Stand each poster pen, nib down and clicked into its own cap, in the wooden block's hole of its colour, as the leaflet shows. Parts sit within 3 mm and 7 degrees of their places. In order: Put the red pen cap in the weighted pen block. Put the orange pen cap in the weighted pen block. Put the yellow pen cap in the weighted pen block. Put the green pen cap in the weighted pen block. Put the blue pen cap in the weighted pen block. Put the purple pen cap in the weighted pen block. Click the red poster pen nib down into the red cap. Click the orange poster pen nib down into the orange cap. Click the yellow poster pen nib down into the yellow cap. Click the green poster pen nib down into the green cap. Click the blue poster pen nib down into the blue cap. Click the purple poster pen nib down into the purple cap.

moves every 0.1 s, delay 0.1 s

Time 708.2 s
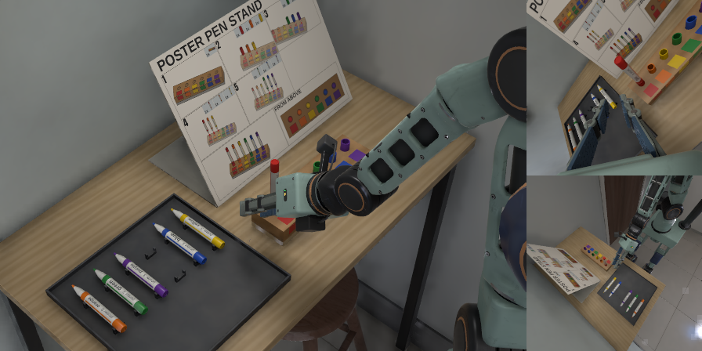C545 R498733461448571547585546524028e569608398

R460506478476532522500
R461507478476532522500
R461507477476533522500e481511522
R462507477476532522500
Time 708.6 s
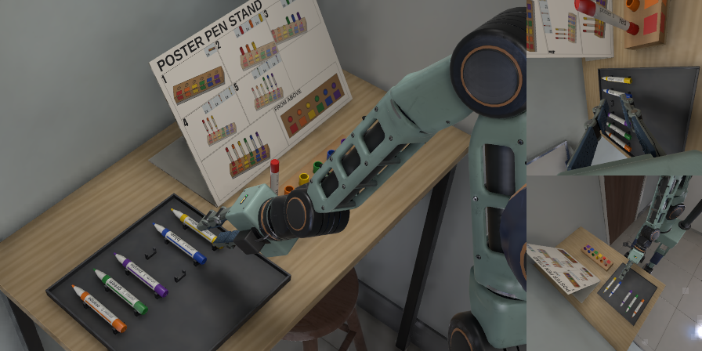C545 R480736451448571547563569465028e560611404

R461506478475532522500
R461507478475532522500
R462507478476532522500
R461506477476532522500
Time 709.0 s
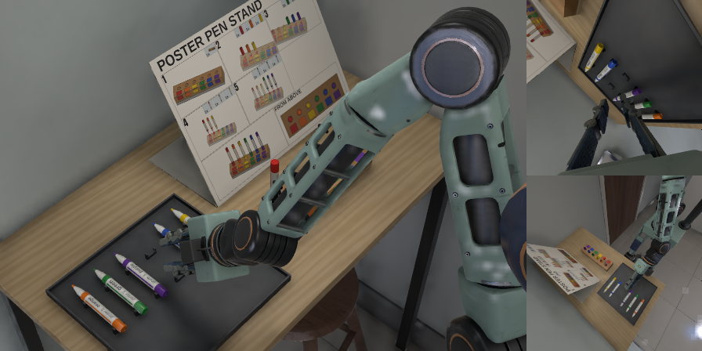C545 R463739442448571547512560421028e551617414

R461506478476532522500
R463507479477530521500
R467508481480527519500
R474509484484521515500
